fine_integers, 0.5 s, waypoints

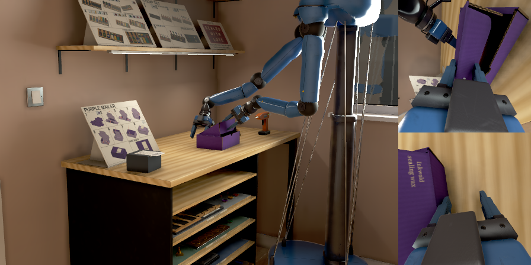R 660 -105 44, 19 54 -82, 94 -33 0, 70. L 492 -54 126, 75 -26 -60, -57 20 -80, 41. Base. Camera 279 2450 493, 14 -98 -16, -99 -15 1
66044,-10479,4441,-22101,-15662,-6921,6972,49200,-5406,12556,-14052,19796,-9837,4135,0,0,0

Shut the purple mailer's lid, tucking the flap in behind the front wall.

65955,-10434,4390,-22094,-15651,-6895,7015,47591,-4815,11085,-14206,19998,-9662,4783,10,0,-1
